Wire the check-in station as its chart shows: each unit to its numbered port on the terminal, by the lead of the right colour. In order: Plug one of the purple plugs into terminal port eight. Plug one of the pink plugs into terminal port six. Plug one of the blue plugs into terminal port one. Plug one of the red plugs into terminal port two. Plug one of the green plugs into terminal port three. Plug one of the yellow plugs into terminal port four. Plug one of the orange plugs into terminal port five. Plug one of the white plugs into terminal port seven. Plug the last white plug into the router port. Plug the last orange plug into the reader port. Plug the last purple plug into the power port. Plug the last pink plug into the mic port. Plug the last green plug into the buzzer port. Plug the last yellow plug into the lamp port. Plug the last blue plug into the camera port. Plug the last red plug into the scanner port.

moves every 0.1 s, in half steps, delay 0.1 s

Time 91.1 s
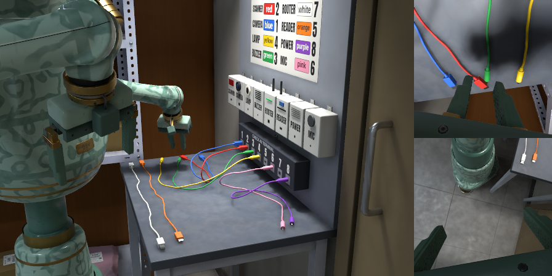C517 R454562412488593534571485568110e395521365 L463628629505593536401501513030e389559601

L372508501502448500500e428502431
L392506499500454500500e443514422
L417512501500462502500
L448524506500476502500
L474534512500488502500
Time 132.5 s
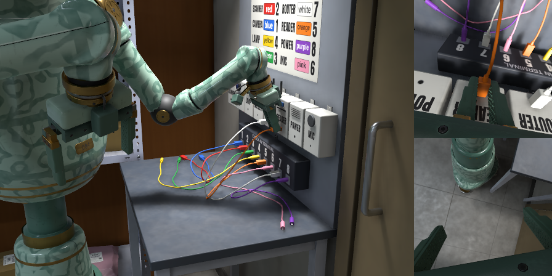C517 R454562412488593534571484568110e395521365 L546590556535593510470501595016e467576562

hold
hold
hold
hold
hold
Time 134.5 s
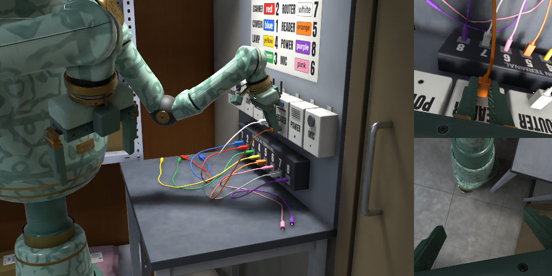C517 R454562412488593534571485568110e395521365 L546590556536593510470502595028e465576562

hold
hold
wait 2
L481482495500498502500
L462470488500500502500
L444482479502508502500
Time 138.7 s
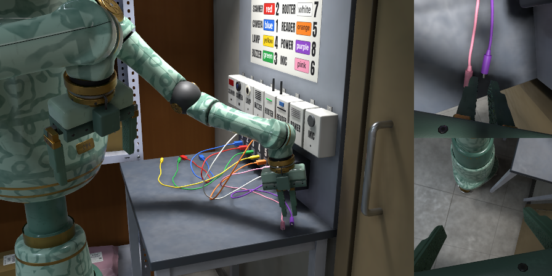C517 R454562412488593534571485568110e395521365 L551636509519598494597481483016e482564550

L503504469500486498500
L502506477500490498500
L504508489500494500500
L502512498
L500508502
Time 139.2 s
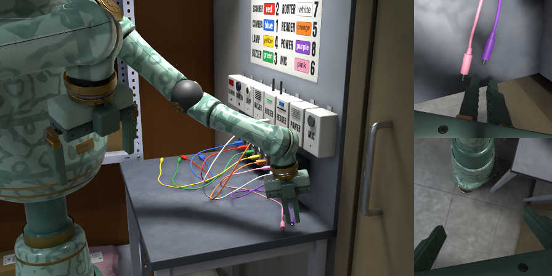C517 R454562412488593534571485568110e395521365 L552639505519598495598481491012e483562543

L500502502
hold
hold
L500500500
L500504502
L500506502
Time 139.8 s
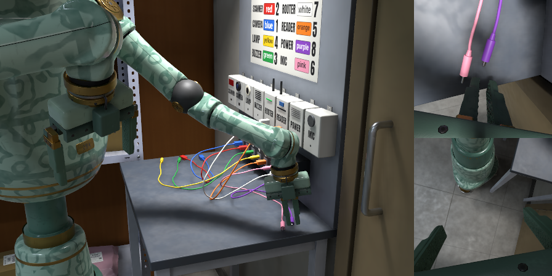C517 R454562412488593534571485568110e395521365 L552640505519598495598481491012e483562543

L502508502
L503508504
L501508504
L501508504
L503506504
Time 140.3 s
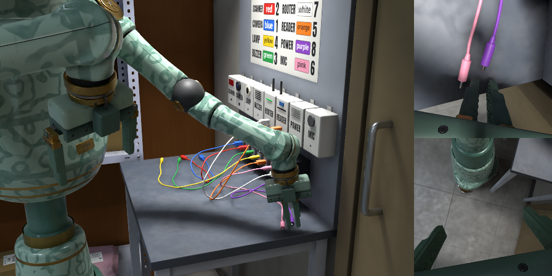C517 R454562412488593534571485568110e395521365 L553642506519598495598481491012e484561541

L503506504
hold
hold
hold
hold
L498500500500500500505
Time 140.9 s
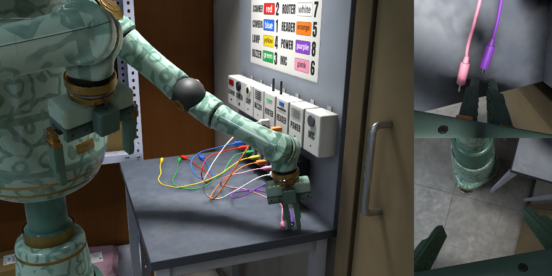C517 R454562412488593534571485568110e395521365 L553643506519598495598481491012e484560540

L496502501500500500509
hold
L496500503
L500498510
L501500518
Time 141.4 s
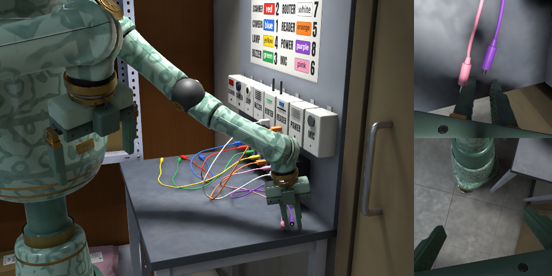C517 R454562412488593534571485568110e395521365 L553643506519598495598480490021e484561541

L502500524
L502500526
L503498528
L504498526
L502498524
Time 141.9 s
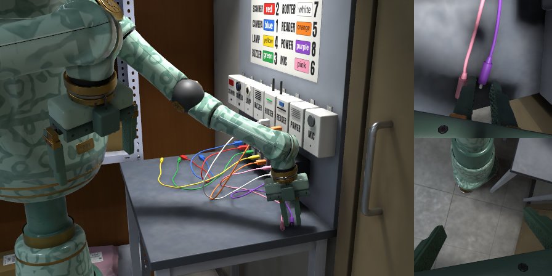C517 R454562412488593534571485568110e395521365 L554643513519598495598480490021e483562547

L502498522
L500498514
hold
hold
hold
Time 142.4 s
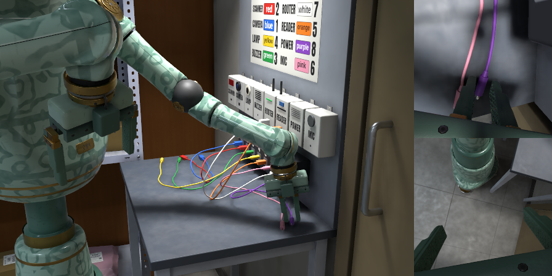C517 R454562412488593534571485568110e395521365 L554643516519598495598481491021e483563549

L500502502
L500504502
L500506502
L500508502
L500508502
L500500500
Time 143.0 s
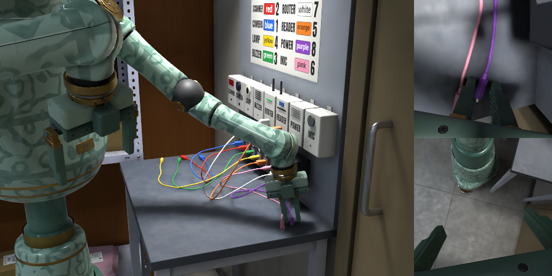C517 R454562412488593534571485568110e395521365 L554644517519598495598480491021e483562548

hold
hold
hold
hold
hold
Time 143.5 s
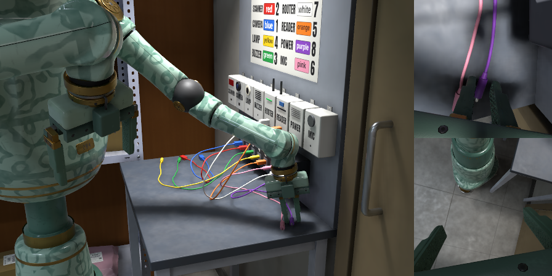C517 R454562412488593534571485568110e395521365 L554644517519598495598480491021e483562548

L502502500500500500479
hold
hold
hold
hold
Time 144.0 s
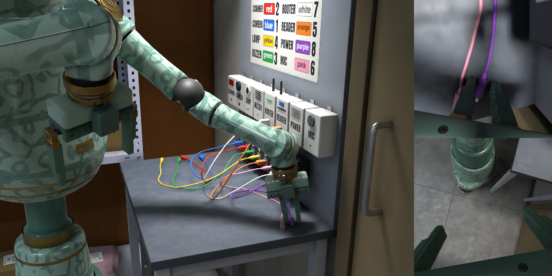C517 R454562412488593534571485568110e395521365 L554644517519598496598481491011e484562547

hold
hold
L500502500
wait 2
L496488499
L489474498
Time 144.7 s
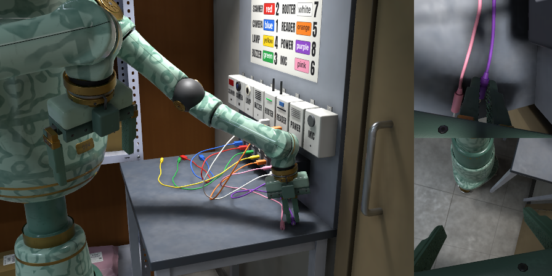C517 R454562412488593534571485568110e395521365 L554643516519598496598480491011e483563548

L477472498500504500500
L465480496500510500500
L452492494500514500500
L444498493498518500500
L453504496498516502500
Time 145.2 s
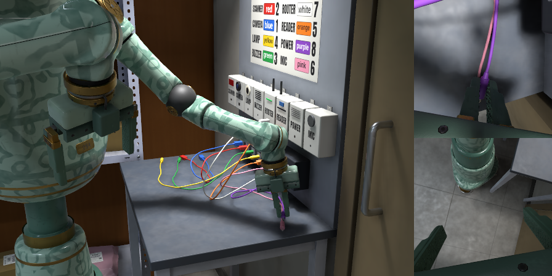C517 R454562412488593534571485568110e395521365 L545639515520598494596480482011e476569559

L469506495500510502500
L483508497
L491510497
L494512499
L494512501
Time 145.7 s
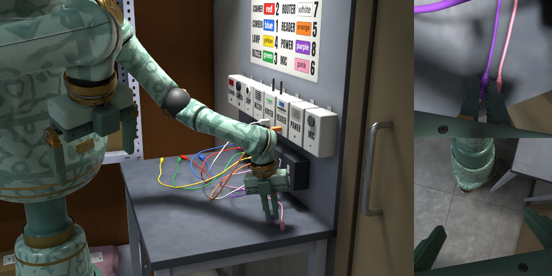C517 R454562412488593534571485568110e395521365 L540642514518598493595480477011e473571561

L494512501
L496512501500500500514
L498508500
hold
hold
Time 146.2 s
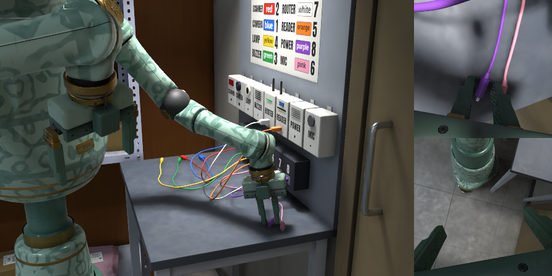C517 R454562412488593534571485568110e395521365 L539644515518598493595481477024e473571560

L498500500498500500500
L498494500494496503500
L500488500489490506500
L502482500481484509500
L500480500478482512500
L500484500475480510500
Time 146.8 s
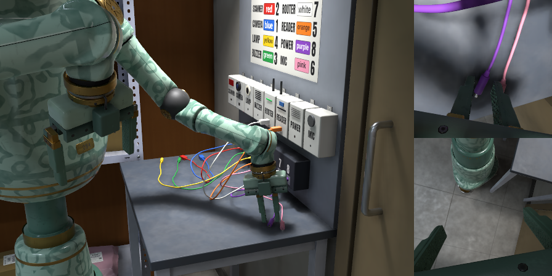C517 R454562412488593534571485568110e395521365 L539641515514598485598484487025e473571563

L500488498475480510500
L498492500477480510500
L500492500477482510500
L500492500481486507500
L500494500488490504500
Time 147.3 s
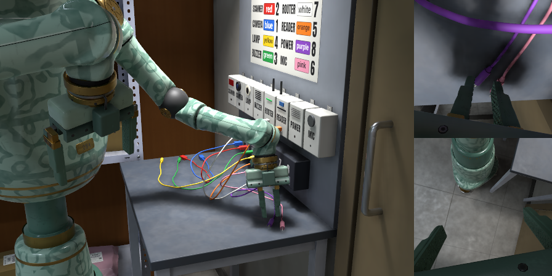C517 R454562412488593534571485568110e395521365 L540638514510594466599492507025e471572566

L498498500494496501500
hold
hold
hold
L500498500500506500500
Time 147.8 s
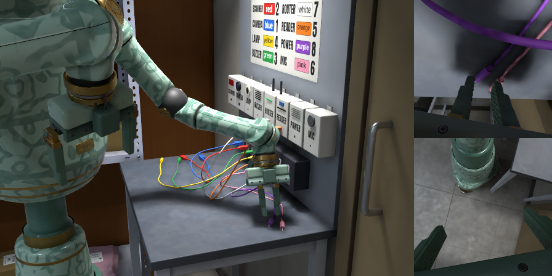C517 R454562412488593534571485568110e395521365 L539638515510592463599493510025e471572567

L498496502500514500500
L496496503500516500500
L496500503500516502500
L498506502
L500510502500504500500
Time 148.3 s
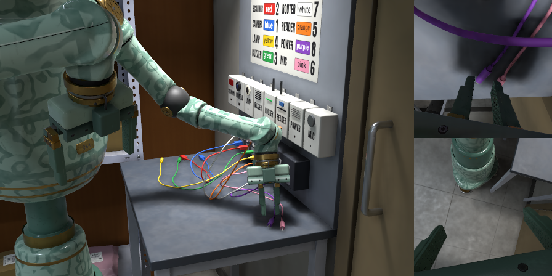C517 R454562412488593534571485568110e395521365 L539638515505593462600494498025e473571566

L500508502
hold
hold
hold
L500502500
L500506500
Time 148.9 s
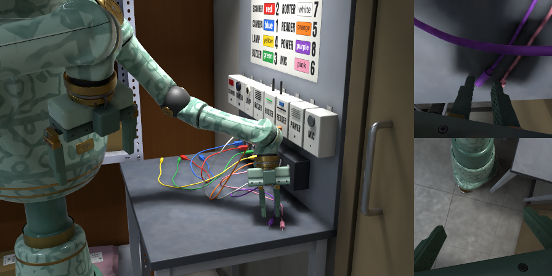C517 R454562412488593534571485568110e395521365 L539640515505593462600494498025e473571566

L500510500
L500510500
L500510500
L500510500
L500510500
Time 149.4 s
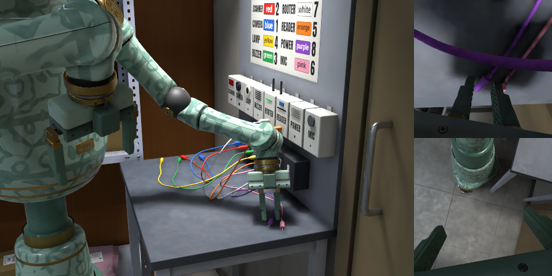C517 R454562412488593534571485568110e395521365 L539643515505593462600494498025e473571564

hold
hold
hold
L498500500500500500503
L500502498
L499504496
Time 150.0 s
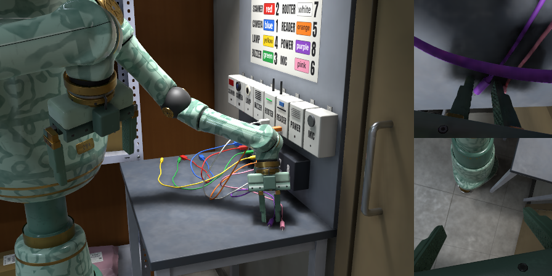C517 R454562412488593534571485568110e395521365 L539643515505593462600494498028e473571563

L499504496
L498504498500500500472
hold
hold
hold
